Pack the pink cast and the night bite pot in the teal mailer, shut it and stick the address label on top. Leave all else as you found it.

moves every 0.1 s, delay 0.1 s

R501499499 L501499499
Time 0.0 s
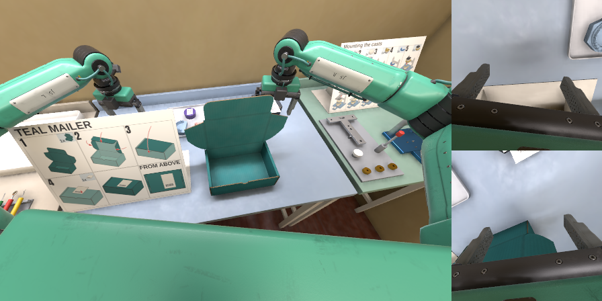C555 R541603367500600500600500493110e618559315 L407612367500600500600500493110e352564292

R501498499 L500495498
R502496498 L499489497
R503492498 L497479495
R504487498 L495469493500500500485
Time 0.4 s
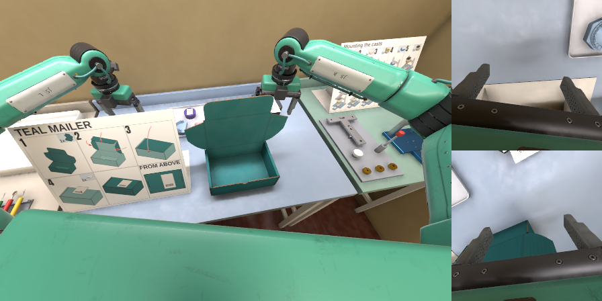C555 R542602367500600500600500492110e619558315 L406607366500600500600500493110e351562291

R504484497 L492467492
R504485497 L490474491500499501497
R504487498 L489482491
R503491498 L491489491500499500500
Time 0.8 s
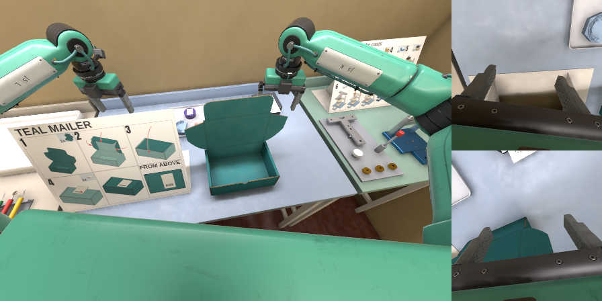C555 R543596367500600500600500493110e619555315 L402596363499600501600501494092e349559288

R502495498 L494494493
hold
hold
hold
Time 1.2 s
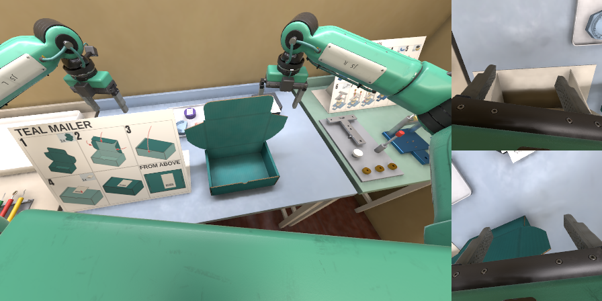C555 R543595366500600500600500492110e620555315 L400595362500600500600500494092e348558286

hold
L501498498
R502499498
L502498498
L502498498
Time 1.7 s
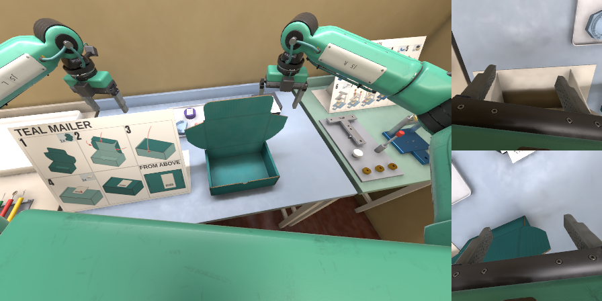C555 R543595366500600500600500492110e620555314 L400595361500600500600500494092e348558286

hold
hold
R501498498 L500498499
R501495498e499496501 L500495499e501495502
R501489499e499490501 L501488499e501489502
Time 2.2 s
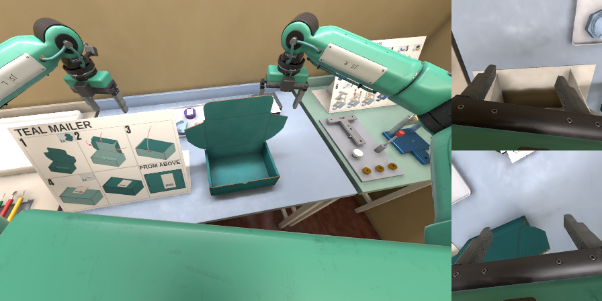C555 R543595366500600500600500492110e620554314 L400595361500600500600500494092e348558286

R501482499e499483501 L501481499e501482502
R501476498e499479501 L501476498e502480503
R501472498e498476501 L501471498e502477503
R501473499e498476501 L501473499e502477504
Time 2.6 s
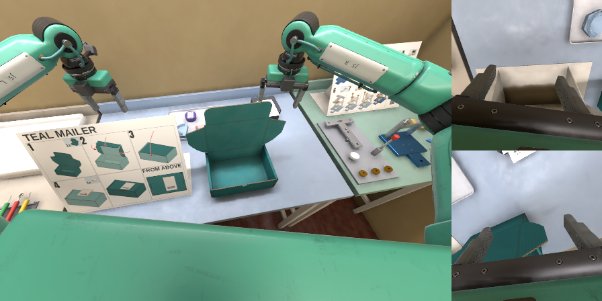C555 R543594366500600500600500492110e620554314 L400594361500600500600500494092e348558286

R501475499e498477501 L501475499e502477503
R501476499e499478501 L501475499e501477502
R501477499e499478501 L501476499e501478502
R501477498e499478501 L501477498e501478502
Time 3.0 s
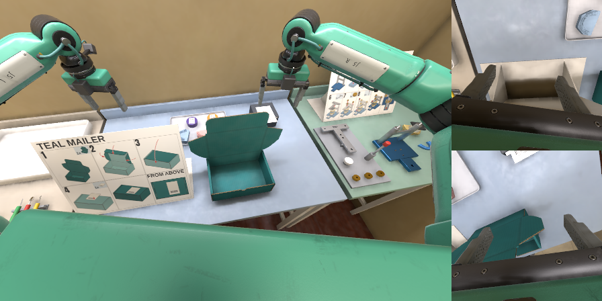C555 R543593366500600500600500492110e620553314 L400593361500600500600500494092e348557286

R501477498e499479501 L501478498e501479502
R501479499e499480501 L501478499e502481503
R501478499e499479501 L501477499e502480503
R501479499e499479501 L501479499e501478502
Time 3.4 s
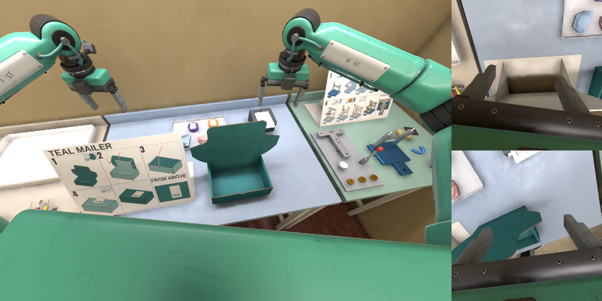C555 R543593366500600500600500492110e620553314 L400593361500600500600500494092e348557286

R501483498e499482501 L501483499e501480502
R501491498e499490501 L501490498e502488503
hold
hold
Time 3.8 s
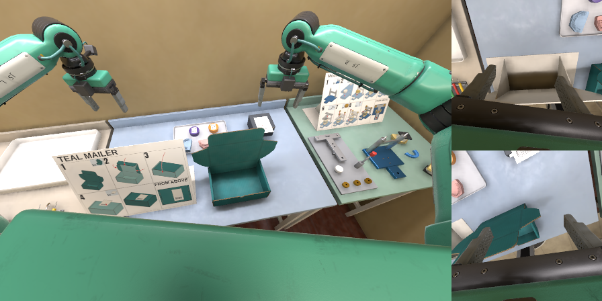C555 R543595366500600500600500492110e620555314 L400595361500600500600500494092e348558286

hold
hold
hold
B500498496
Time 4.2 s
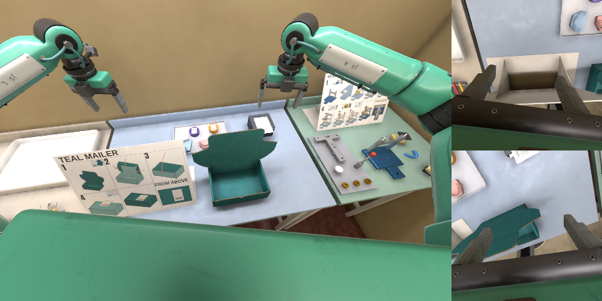C555 R543595366500600500600500492110e620555314 L400595361500600500600500494092e348558286

B499491485
L503498499 B498480470
B497470455
B496463442
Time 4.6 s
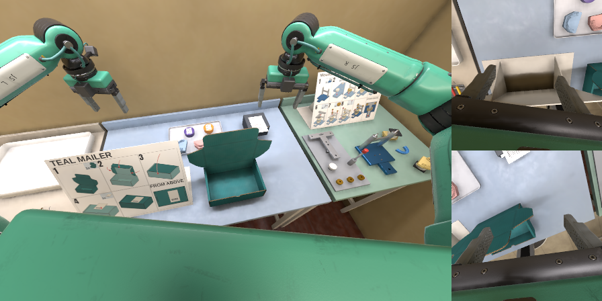C555 R545595366500600500600500492110e623555313 L402595361500600500600500494092e351558286

B495458434
B495455429
B495456430
B495459434
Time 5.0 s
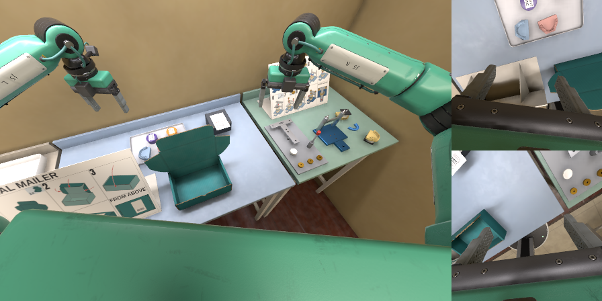C555 R544595366500600500600500492110e624555310 L400595361500600500600500494092e352558289

B496465444
B497472455
B498481470
B499492486
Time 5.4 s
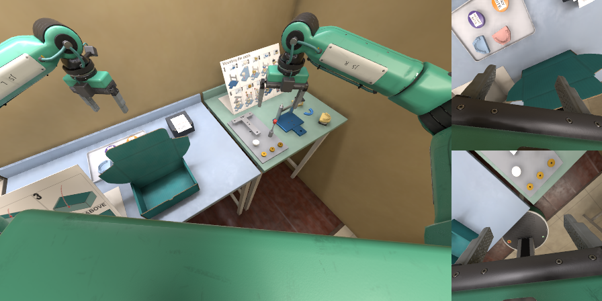C555 R543595366499600500600501493110e620555313 L400594361499600500600501494092e348558287

hold
hold
hold
hold
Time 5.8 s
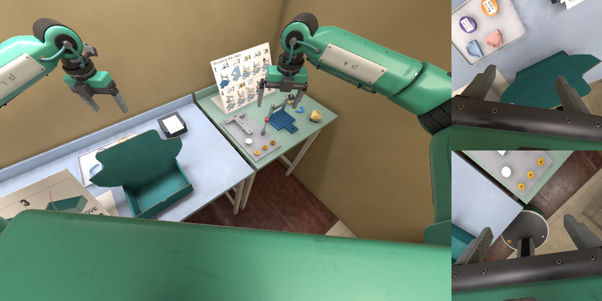C555 R544595366500600500600500493110e621555314 L400595361500600500600500494092e349558286

hold
hold
hold
hold
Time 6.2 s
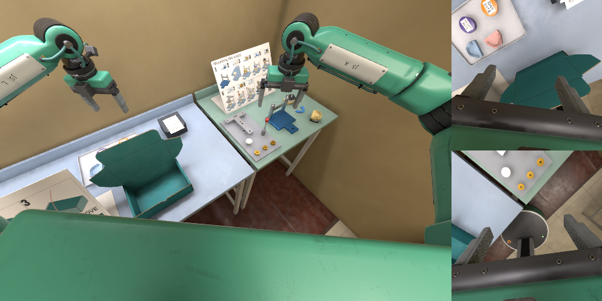C555 R543595366500600500600500492110e620555314 L400595361500600500600500494092e348558286

hold
L498504498500499500500
L495510498500497500500
L489520497500493500500
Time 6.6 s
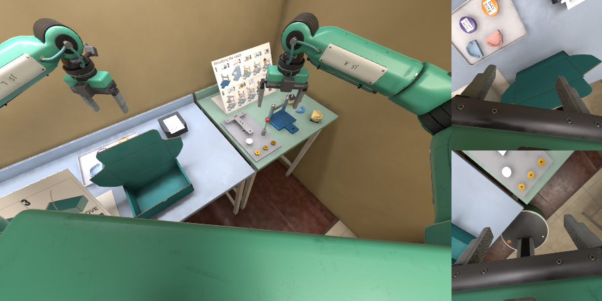C555 R543595366500600500600500492110e620555314 L399596361500600500600500495092e348559285

L482530497499488501500
L475540496499480501500
L471546496499475501500
L471549495499476501500
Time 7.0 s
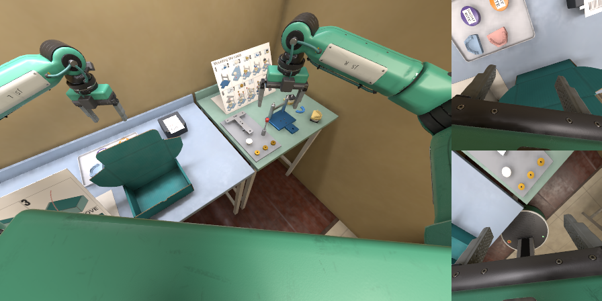C555 R543595366500600500600500492110e620555314 L390611360499600499598501518092e345561279

L472550495500479501500
L473550496501483500500
L472550496502486500500
L471550497502487500500
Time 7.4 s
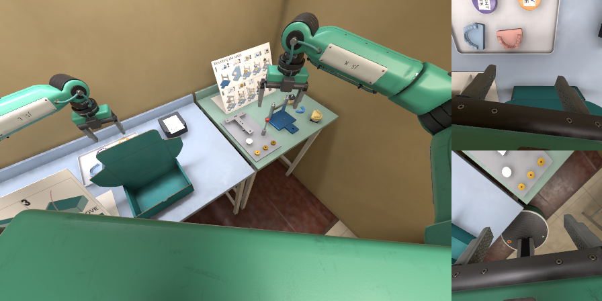C555 R543595366500600500600500492110e620555314 L378633359499600498589502546092e344564274

L473548497501489500500
L479544498501492500500
L485537499501493500500
L492526499501495500500e503505506
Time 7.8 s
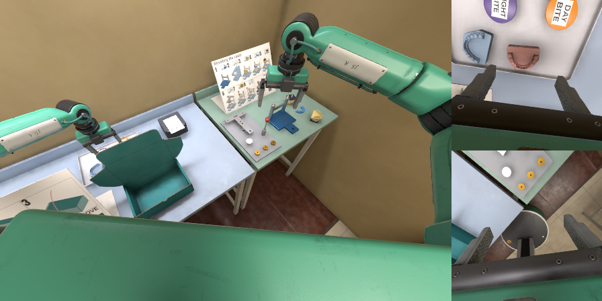C555 R544595366500600500600500492110e620555314 L367654358500600499581500559092e345568274

L498515498501497500500
L501506499
hold
hold
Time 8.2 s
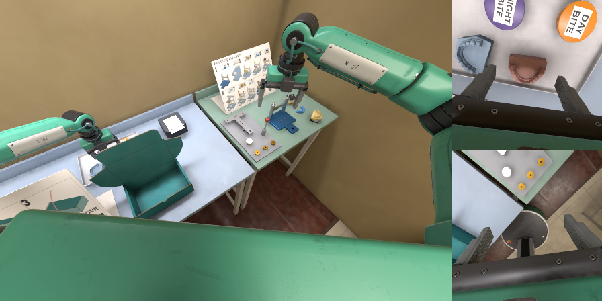C555 R544595366500600500600500492110e620555314 L365660358500600500579500562092e345569275

hold
hold
hold
L501498499
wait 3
L501505499500499500500
L502512499500498500500
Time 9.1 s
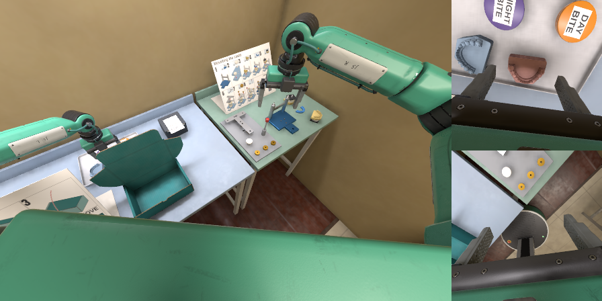C555 R544595366500600500600500492110e620555314 L365661358500600500578500562092e345569275

L502523499500497500500
L501529499
L501526499
L501517499
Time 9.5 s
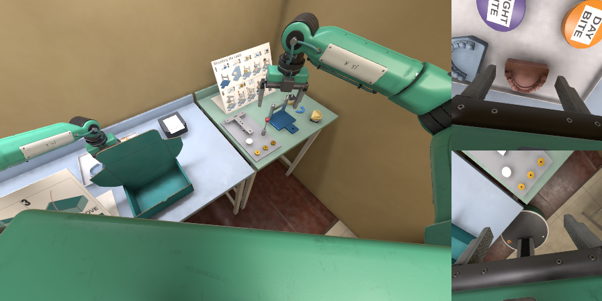C555 R543595366500600500600500492110e620555314 L366671358500600500577500564092e347573278

L501508498
hold
hold
L500498499500499500460
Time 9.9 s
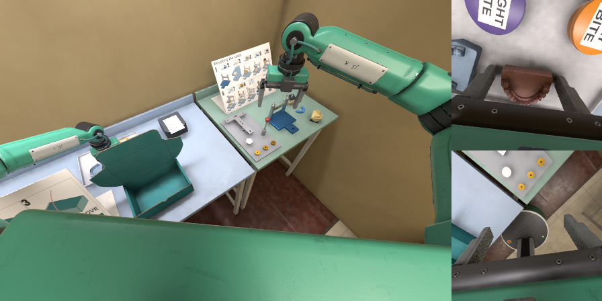C555 R544595366500600500600500492110e620555314 L366674358500600500577500564092e347574279

L500498499500499500460
L501498499500500500460
L501498499500500500460
L501498499500500500490
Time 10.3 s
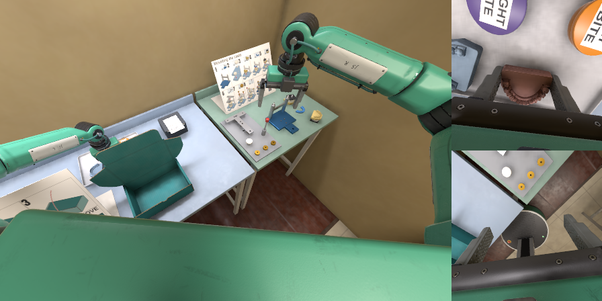C555 R544595366500600500600500492110e620555314 L366674358500600500576500565072e347574278

L501498499500500501490
L501498499500500501490
hold
hold
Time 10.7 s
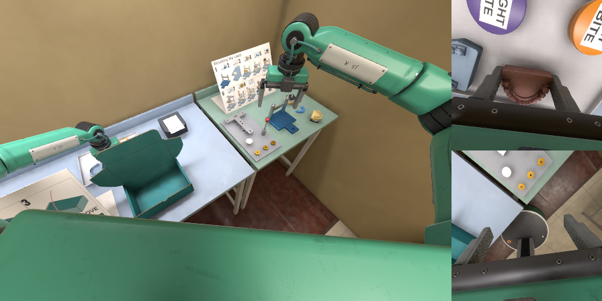C555 R544595366500600500600500492110e620555314 L366674358500600500576500565072e347574279

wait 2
L501492499
L501484499
L501471499
L502459499500501499500
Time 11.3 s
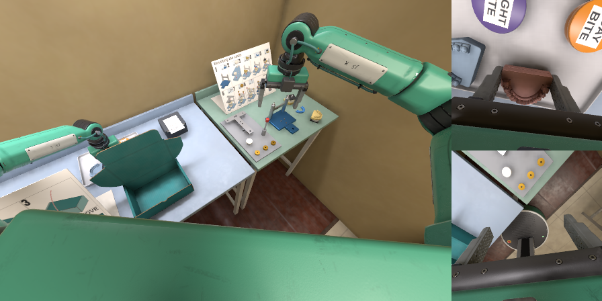C555 R544595366500600500600500492110e620555314 L366668358500600500576500565072e346572277

L504447498500503499500
L509441496499505499500
L515438493498507498500
L520439491497508497500
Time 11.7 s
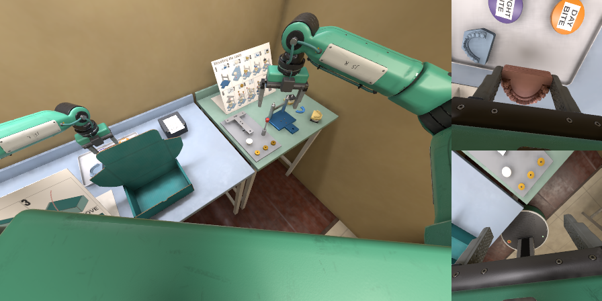C555 R544595366500600500600500492110e620555314 L369645357502600499580499560072e343564272

L524441489496508496500
L529443486496508495500
L533445483495509494500
L535448481495510493500
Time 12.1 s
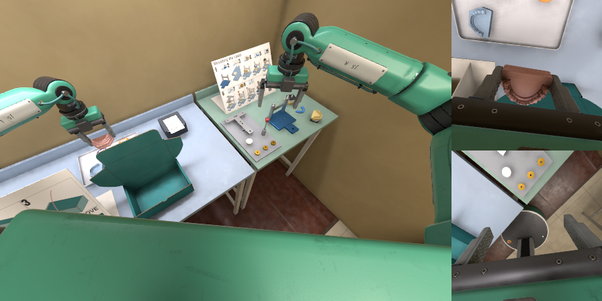C555 R544595366500600500600500492110e620555314 L382618351509599492588496548072e342560269

L539451478495511493500
L542456474495511492500
L546462469496513492500
L547469465497515492500e500496503
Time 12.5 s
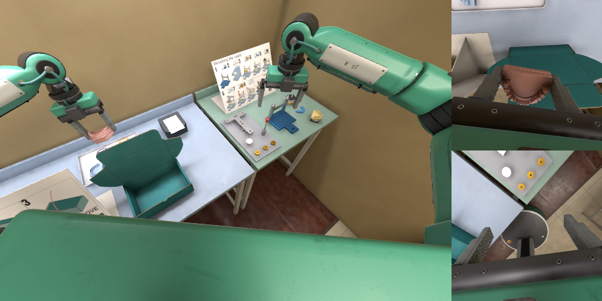C555 R543595366500600500600500492110e620555314 L400601339517597484594489532072e342558269

L548481460499518492500e500495501
L547493457501520493500
L544507455504522495500
L538519457507524498500
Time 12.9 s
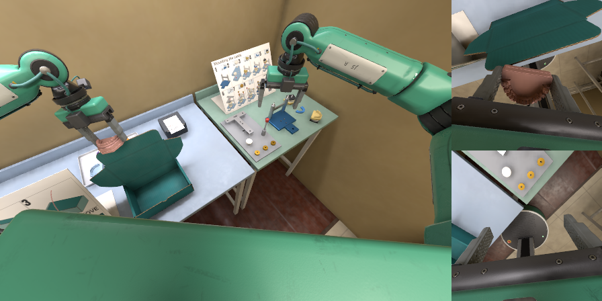C555 R543595366500600500600500492110e620555314 L416600324519596482598481506072e341556268

L527531465510527503500
L515541475513528506500
L504550488512524507500
L497557496510520507500
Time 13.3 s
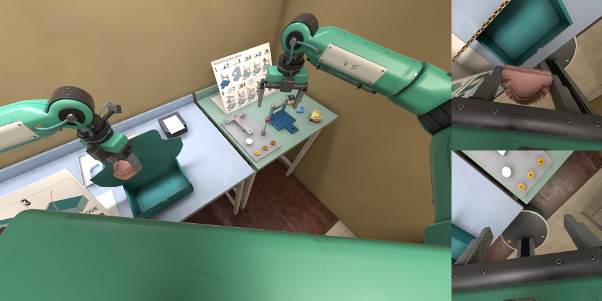C555 R543595366500600500600500492110e620555314 L423617314507600493594491466072e341560268

L495560500507515505500
L496560501504511503500
L498552500502506502500
L499543500501504501500e504513509
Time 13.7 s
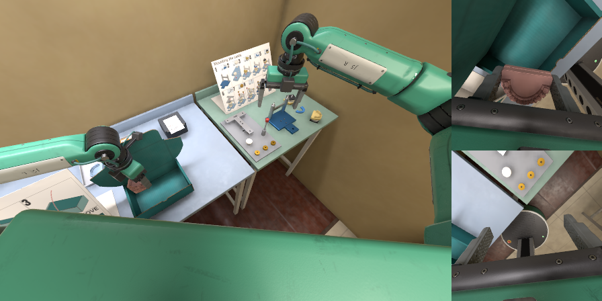C555 R543595366500600500600500492110e620555314 L422642314500600499587499450072e343567270

L500531499e504509508
L500519499501501500500
L501509499
hold
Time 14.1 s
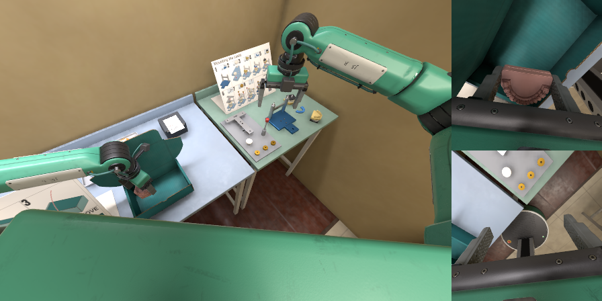C555 R543595366500600500600500492110e620555314 L421652315500600500585500448072e344569272

hold
hold
L499503500500501501500
L498511502
L499523501500501500500
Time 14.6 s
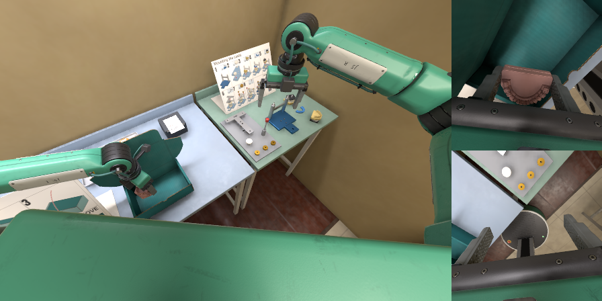C555 R543595366500600500600500492110e620555314 L421656316500600500585500447072e344570273

L500533500
L501537499
L501536499
L501527498
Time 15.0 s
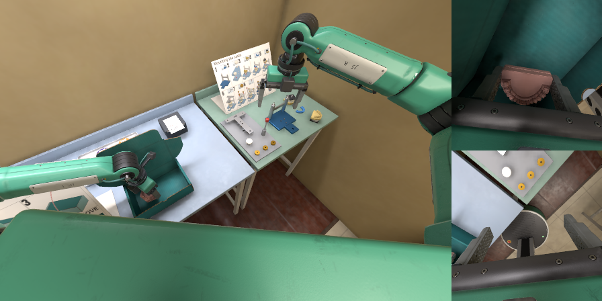C555 R543595366500600500600500492110e620555314 L421672315500600500585500447072e347577275

L501516498
L501507498
L500501499500500500514
hold
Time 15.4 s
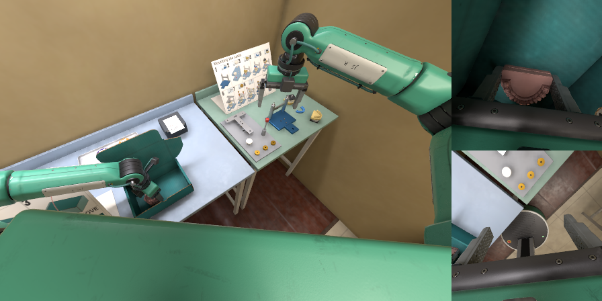C555 R543595366500600500600500492110e620555314 L421675315500600500585500447072e347579276

hold
hold
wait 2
L501493499
L501485499
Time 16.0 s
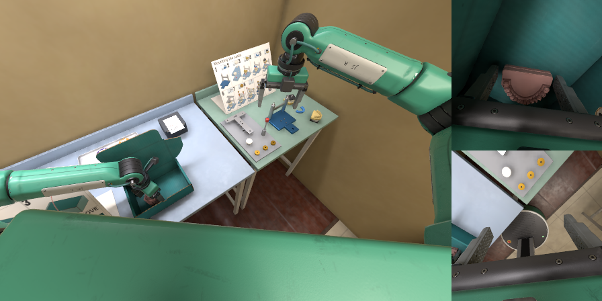C555 R543595366500600500600500492110e620555314 L420674315500600500585500447086e347579276

L501473500
L501463499
L501454498500497500500
L502448497499492500500
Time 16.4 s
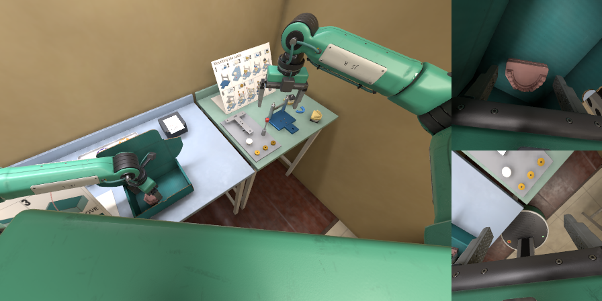C555 R543595366500600500600500492110e620555314 L421662316500600500585500447086e345572273

L503444495498485498500
L505441492496477497500
L505439490494472496500
L504439491492469495497
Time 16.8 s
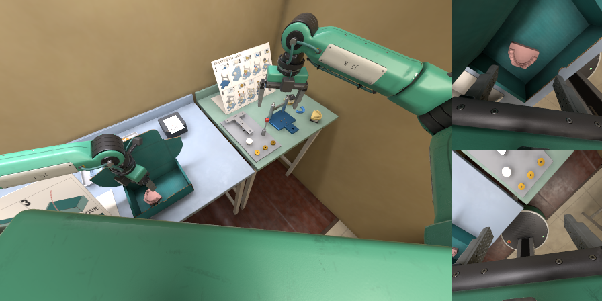C555 R543595366500600500600500492110e620555314 L422638313504600497596495471086e342563267

L499439494490465495500
L494441498488461495500
L485447505487458497500
L476457513486457500496
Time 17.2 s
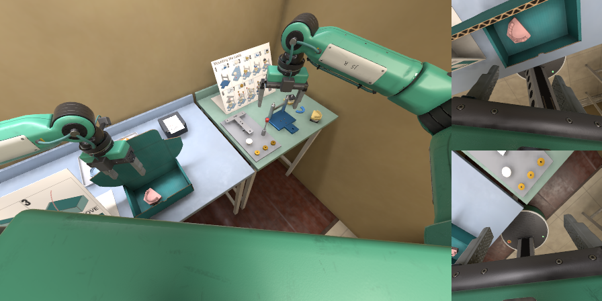C555 R543595366500600500600500492110e620555314 L420613312515598488596488525083e339555260

L467468522486457503500
L460479528486457505500
L456490532488459508500
L452499535490461511500
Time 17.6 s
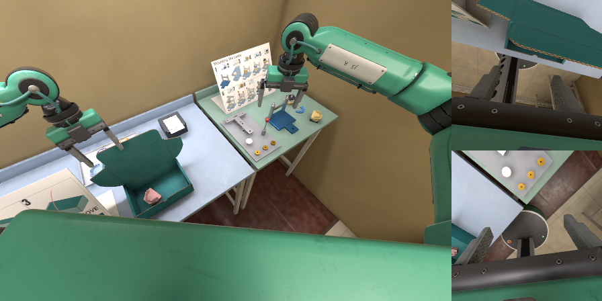C555 R543595366500600500600500492110e620555314 L405601322522596480562502578079e339554258

L453509535492465513500
L453515534494466514497
L455521533496468514497e504507519
L455527533497470514500e504506520
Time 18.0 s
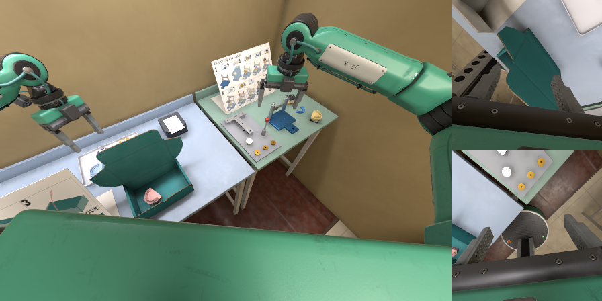C555 R543595366500600500600500492110e620555314 L382606338515597478507521598076e340556263

L457531532498472514500
L459534531500474514500
L461538529501475514500
L462541527501476514500
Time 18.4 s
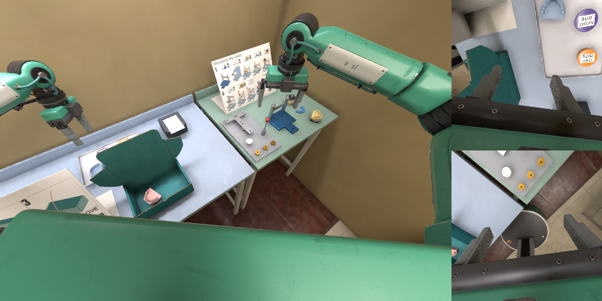C555 R544595366500600500600500492110e620555314 L364620352505598480464520591076e343560271

L464544526502477513500
L467546525503477513500
L470549522503478512500
L474550519503479511500
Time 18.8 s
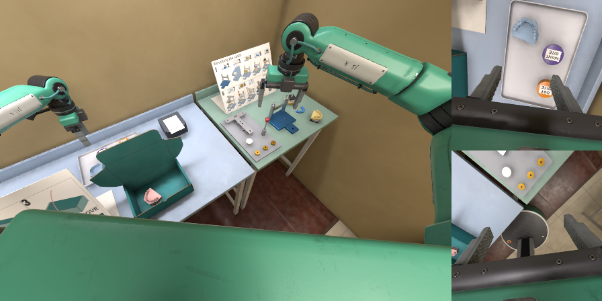C555 R544595366500600500600500492110e620555314 L349640363495598482433510573076e347567281

L481547513503482509500
L488541508502485507500
L494530504502490504500
L498518501501495502500
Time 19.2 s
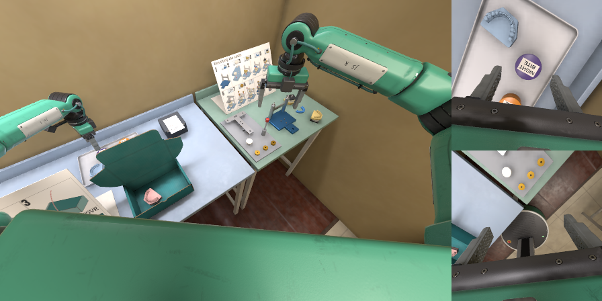C555 R544595366500600500600500492110e620555314 L343656367490598482418502557076e352575288

L500508500501498502500
hold
hold
hold
